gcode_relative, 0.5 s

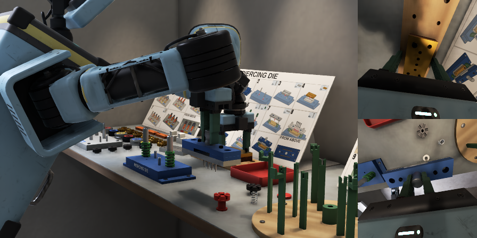R 436 -237 143, 1 0 -100, 8 -100 0, 24. L 651 2 36, 0 0 -100, 100 7 0, 75. Base. Camera -185 -1345 384, 43 89 -15, 90 -44 0

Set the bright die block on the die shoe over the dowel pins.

T1 G91 G1 X0.0 Y0.0 Z0.0 A0.0 B0.0 C0.0 S0.3
T2 G91 G1 X-10.9 Y35.9 Z63.1 A0.1 B0.1 C2.9 S75.0
